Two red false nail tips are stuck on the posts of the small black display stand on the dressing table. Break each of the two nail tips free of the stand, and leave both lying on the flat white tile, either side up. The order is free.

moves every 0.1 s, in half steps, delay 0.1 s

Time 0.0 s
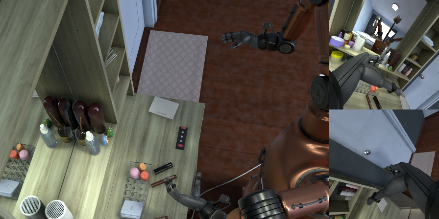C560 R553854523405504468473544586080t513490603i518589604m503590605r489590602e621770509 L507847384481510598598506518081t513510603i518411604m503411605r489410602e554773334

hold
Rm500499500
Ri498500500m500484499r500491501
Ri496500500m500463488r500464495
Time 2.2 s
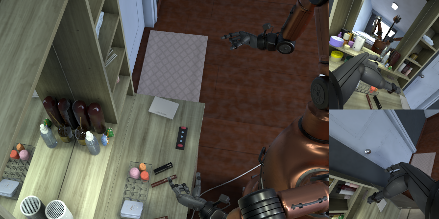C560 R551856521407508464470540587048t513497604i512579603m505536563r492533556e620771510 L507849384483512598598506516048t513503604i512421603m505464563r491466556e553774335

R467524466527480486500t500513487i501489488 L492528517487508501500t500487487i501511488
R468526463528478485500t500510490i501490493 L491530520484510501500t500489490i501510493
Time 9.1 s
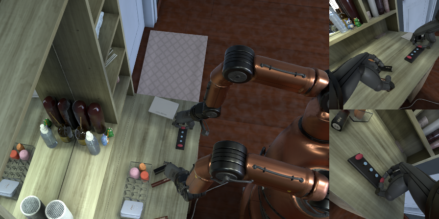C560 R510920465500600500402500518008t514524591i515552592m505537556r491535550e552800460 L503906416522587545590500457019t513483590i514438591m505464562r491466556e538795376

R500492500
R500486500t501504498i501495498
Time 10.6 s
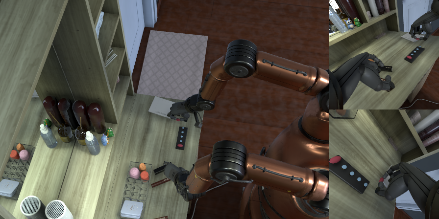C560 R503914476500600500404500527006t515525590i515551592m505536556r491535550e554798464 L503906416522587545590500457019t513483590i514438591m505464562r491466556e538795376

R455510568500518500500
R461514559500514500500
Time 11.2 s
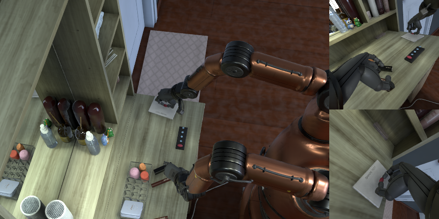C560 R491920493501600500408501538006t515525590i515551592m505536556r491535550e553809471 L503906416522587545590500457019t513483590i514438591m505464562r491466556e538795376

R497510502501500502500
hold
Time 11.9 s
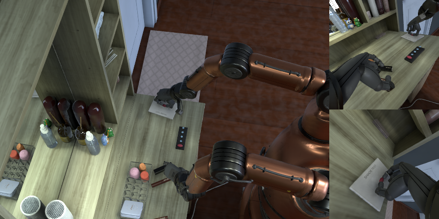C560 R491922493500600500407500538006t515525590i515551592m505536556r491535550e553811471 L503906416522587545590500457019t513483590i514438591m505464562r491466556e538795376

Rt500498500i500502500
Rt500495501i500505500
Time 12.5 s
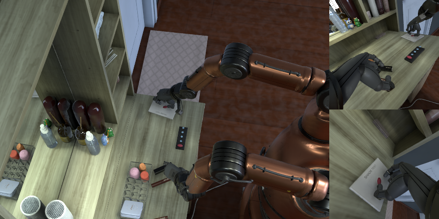C560 R491922493500600500407500538015t514519591i514559592m505536559r492534553e553811471 L503906416522587545590500457019t513483590i514438591m505464562r491466556e538795376

Rt500501500
hold
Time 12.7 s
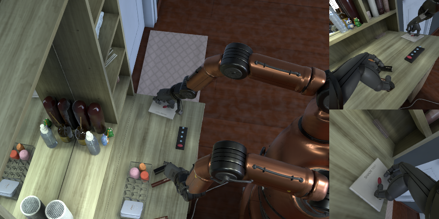C560 R491922493500600500407500538014t514520590i514558591m505536561r492534555e553811471 L503906416522587545590500457019t513483590i514438591m505464562r491466556e538795376

Rm500500501
hold
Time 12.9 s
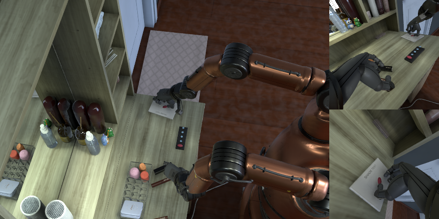C560 R491922493500600500407500538014t514520590i514558591m505536562r492534555e553811471 L503906416522587545590500457019t513483590i514438591m505464562r491466556e538795376

hold
hold
R495492503t500496500i500504500
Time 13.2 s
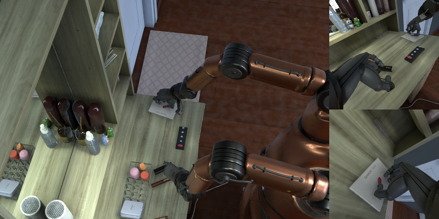C560 R491922493500600500407500538014t514520591i514558591m505536562r492534555e553811471 L503906416522587545590500457019t513483590i514438591m505464562r491466556e538795376

R489484505t499487503i499515505
R487482506t499484510i498521513
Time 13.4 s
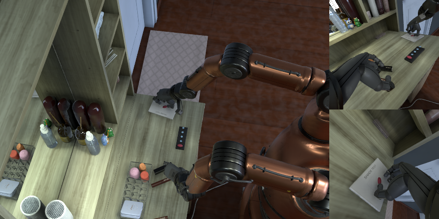C560 R490921493500600500407500538017t514518591i514561592m505536562r492534555e553810471 L503906416522587545590500457019t513483590i514438591m505464562r491466556e538795376

R487486506t499482513i499521513
R489492505t502484510
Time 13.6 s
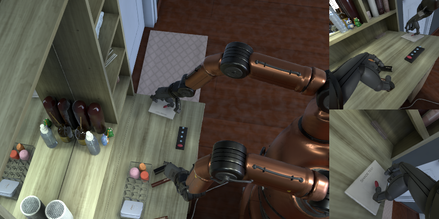C560 R488919494500600500407500538037t513507598i512577602m505536562r492534555e553810471 L503906416522587545590500457019t513483590i514438591m505464562r491466556e538795376

R492496503t502490504
R498500501t499496501
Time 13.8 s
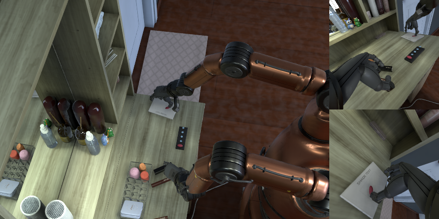C560 R487918494500600500407500538051t514496605i513585605m505536562r492534555e553810471 L503906416522587545590500457019t513483590i514438591m505464562r491466556e538795376

Rt498499500
hold
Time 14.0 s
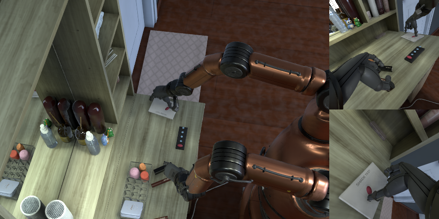C560 R487918495500600500407500538053t514494605i513585605m505536562r492534555e553810471 L503906416522587545590500457019t513483590i514438591m505464562r491466556e538795376

hold
R502494499
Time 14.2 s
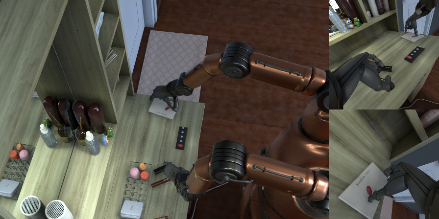C560 R487918495500600500407500538053t513494605i513584605m505536562r492534555e553810471 L503906416522587545590500457019t513483590i514438591m505464562r491466556e538795376

R503488498
R505476497
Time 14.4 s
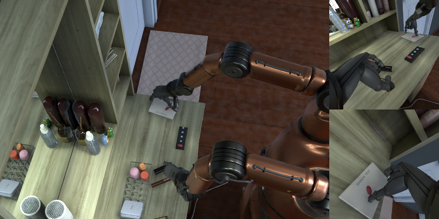C560 R487918494500600500407500538053t513494605i513584605m505536562r492534555e553810471 L503906416522587545590500457019t513483590i514438591m505464562r491466556e538795376

R506470499
R504480500
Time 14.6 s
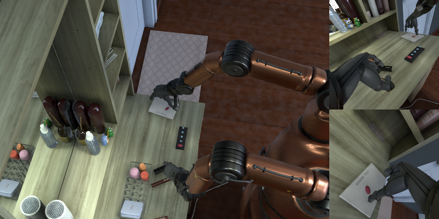C560 R488914494500600500407500538053t512494605i513584605m505536562r492534555e554806471 L503906416522587545590500457019t513483590i514438591m505464562r491466556e538795376

R502492499
hold
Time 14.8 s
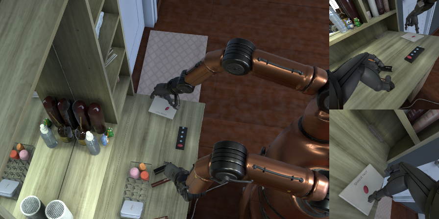C560 R488913494500600500407500538053t512494605i513584605m505536562r492534555e554805471 L503906416522587545590500457019t513483590i514438591m505464562r491466556e538795376

hold
R512494485500498500500t500503499i500497499
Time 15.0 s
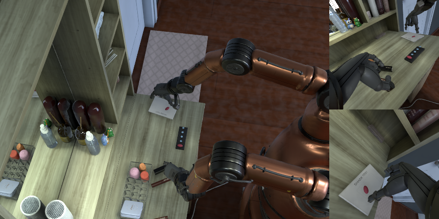C560 R488913494500600500407500538053t512494605i513584605m505536562r492534555e554805471 L503906416522587545590500457019t513483590i514438591m505464562r491466556e538795376

R525486468500494500500t501507496i500489492
R532484449500492500500t500510491i500487488
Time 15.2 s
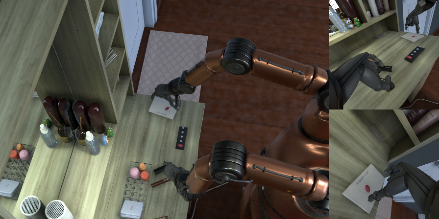C560 R490912491500600500407500536047t513498604i513579604m505536562r492534555e554802469 L503906416522587545590500457019t513483590i514438591m505464562r491466556e538795376

R537488435500490500500t500512487i500489488
R542494420500488500500t500510489i501491493
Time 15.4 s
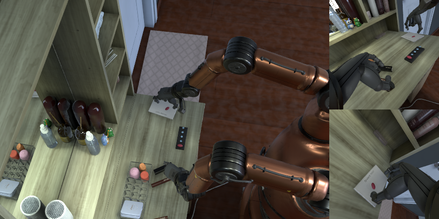C560 R494911484500600500406500533034t513506597i513570594m505536562r492534555e554798466 L503906416522587545590500457019t513483590i514438591m505464562r491466556e538795376

R546498411500486500500t501510493i501492497
R545502409500486500500t500506498i500497499
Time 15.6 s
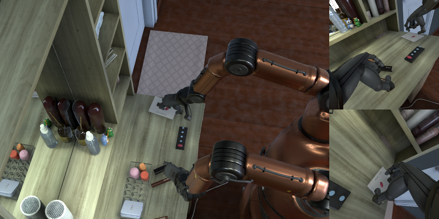C560 R499911475500600500404499528026t513512591i513564592m505536562r492534555e554795461 L503906416522587545590500457019t513483590i514438591m505464562r491466556e538795376

R541506414499486498500t500504499e495488447
R533510428499488498500t500505499i501495498m500500499
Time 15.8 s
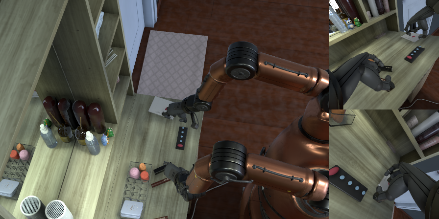C560 R504911465500600500403500523022t513515591i513564592m505536562r492534555e554793456 L503906416522587545590500457019t513483590i514438591m505464562r491466556e538795376

R526512444500490500500t500502500i500498500m500501500
R521514461500494500500t500505499i501493498m500500499
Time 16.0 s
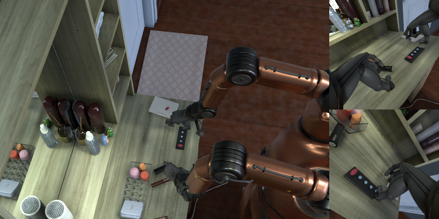C560 R507912459500600500402500519018t514518590i514561591m505537562r492534555e553793451 L503906416522587545590500457019t513483590i514438591m505464562r491466556e538795376

R515510474500496500500t500499500i500501501m500500501
R508506486t500499500
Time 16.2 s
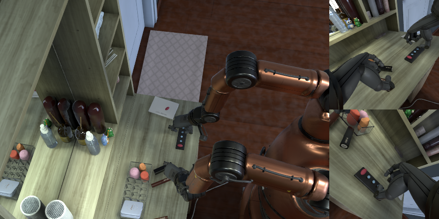C560 R508913457500600500402500518016t513519590i514559590m505537562r492534555e553794450 L503906416522587545590500457019t513483590i514438591m505464562r491466556e538795376

hold
hold
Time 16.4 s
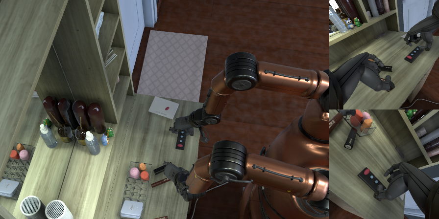C560 R509914455500600500402500517019t513517590i514561591m505536563r492534555e553794449 L503906416522587545590500457019t513483590i514438591m505464562r491466556e538795376

hold
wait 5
R497500488t500502500i500498500
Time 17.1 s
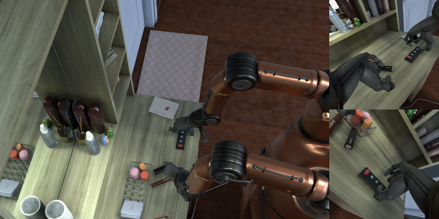C560 R509914455500600500402500517019t513517590i514561591m505536563r492534555e553794449 L503906416522587545590500457019t513483590i514438591m505464562r491466556e538795376

R495500477t501506499i501494498m500500498r500500499
R493502469t500503500i500497499m500500499r500500501
